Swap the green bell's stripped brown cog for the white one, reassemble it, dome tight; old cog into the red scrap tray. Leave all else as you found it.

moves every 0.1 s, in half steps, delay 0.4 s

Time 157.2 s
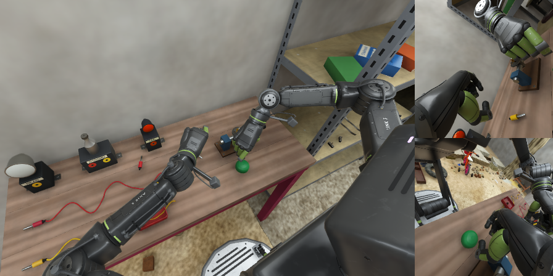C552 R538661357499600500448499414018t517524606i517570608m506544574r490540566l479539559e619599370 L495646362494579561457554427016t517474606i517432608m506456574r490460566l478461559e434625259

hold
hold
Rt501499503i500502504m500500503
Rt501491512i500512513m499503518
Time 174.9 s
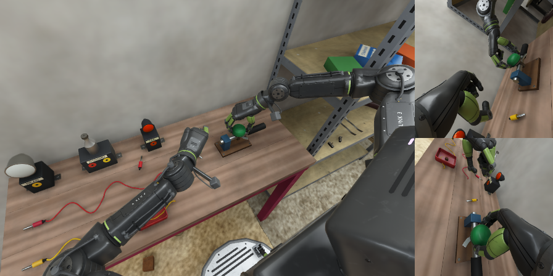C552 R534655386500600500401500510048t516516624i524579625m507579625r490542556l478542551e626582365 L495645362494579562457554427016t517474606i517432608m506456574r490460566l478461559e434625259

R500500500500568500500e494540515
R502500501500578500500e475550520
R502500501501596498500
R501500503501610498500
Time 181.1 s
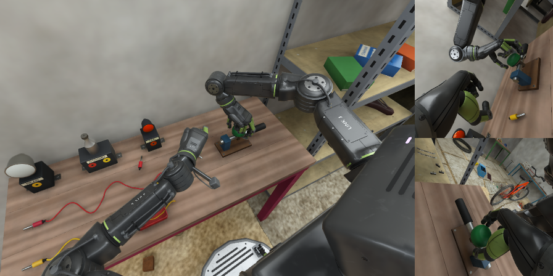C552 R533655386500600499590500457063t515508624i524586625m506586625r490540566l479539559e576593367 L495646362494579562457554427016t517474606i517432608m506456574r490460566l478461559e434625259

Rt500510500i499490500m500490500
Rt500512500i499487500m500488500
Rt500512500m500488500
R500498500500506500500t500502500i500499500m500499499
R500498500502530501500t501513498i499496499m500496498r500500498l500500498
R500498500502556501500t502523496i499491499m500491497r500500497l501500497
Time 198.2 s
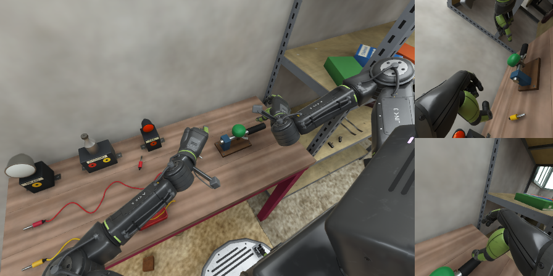C552 R556637395477578557550459576069t515505625i524589625m506589626r490540566l479539559e620579366 L495646362494579562457554427016t517474606i517432608m506456574r490460566l478461559e434624259

hold
hold
hold
hold
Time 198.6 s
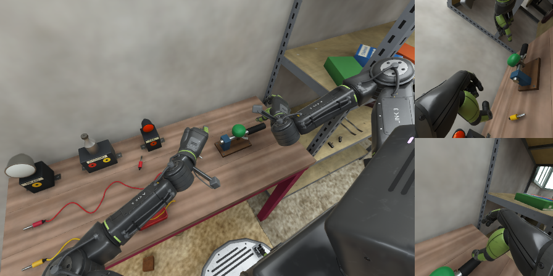C552 R556637395477579557550459576069t515505625i524589625m506589626r490540566l479539559e620579366 L495646362494579562457554427016t517474606i517432608m506456574r490460566l478461559e434624259

done
